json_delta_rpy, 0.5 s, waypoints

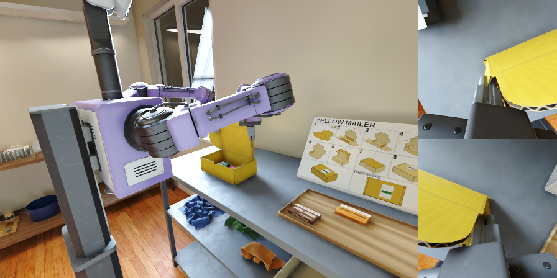R 588 -117 203, 25 10 -96, 50 -87 4, 2. L 598 136 204, 24 -12 -96, -57 -82 -4, 2. Base. Camera -155 -670 469, 63 73 -27, 74 -67 -8

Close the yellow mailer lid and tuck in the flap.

{"right": {"position": {"x": -28.1, "y": 17.3, "z": -15.0}, "rotation": {"roll": 10.0, "pitch": -8.8, "yaw": -38.0}, "grip": 0.00}, "left": {"position": {"x": -29.8, "y": -15.8, "z": -15.0}, "rotation": {"roll": -10.7, "pitch": -8.6, "yaw": 37.7}, "grip": 0.00}, "base": {"forward": 0.1, "left": 0.0, "turn_left": 0.0}}
